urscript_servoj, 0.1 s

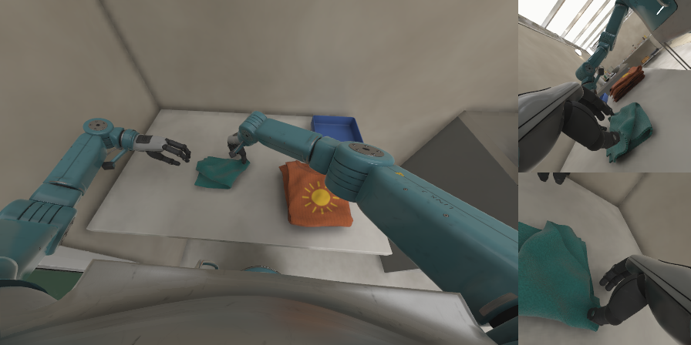R joints 70 -10 -85 44 57 -47 17, 548 120 868, -6 -5 -100, 74 67 -8, 46, tips 15 16 125, 21 77 126, 4 77 126. L joints 33 42 -15 64 113 -92 -91, 460 299 937, 5 -53 -85, -7 84 -53, 34, tips 15 -23 124, 21 -71 125, 4 -72 126. Torso joints 358. Base. Head 5 56. Camera 122 6 1401, 56 4 -83, 8 -100 0
servoj([1.2240, -0.1774, -1.4843, 0.7634, 0.9951, -0.8278, 0.3048]) # right
rq_move(133) # right
set_thumb([0.015, 0.016, 0.125]) # right
set_index([0.021, 0.077, 0.126]) # right
set_middle([0.004, 0.077, 0.126]) # right
servoj([0.5820, 0.7395, -0.2624, 1.1236, 1.9769, -1.5980, -1.5946]) # left
rq_move(165) # left
set_thumb([0.015, -0.023, 0.124]) # left
set_index([0.021, -0.071, 0.125]) # left
set_middle([0.004, -0.072, 0.126]) # left
set_torso([0.358])
set_base([0.000, 0.000, 0.0000])
set_head([0.0802, 0.9799])

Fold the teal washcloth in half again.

servoj([1.2235, -0.1818, -1.4876, 0.7572, 0.9911, -0.8311, 0.3061]) # right
rq_move(146) # right
set_thumb([0.015, 0.018, 0.125]) # right
set_index([0.021, 0.074, 0.126]) # right
set_middle([0.004, 0.075, 0.126]) # right
rq_move(164) # left
set_thumb([0.015, -0.022, 0.124]) # left
set_middle([0.004, -0.072, 0.125]) # left
set_head([0.0787, 0.9796])
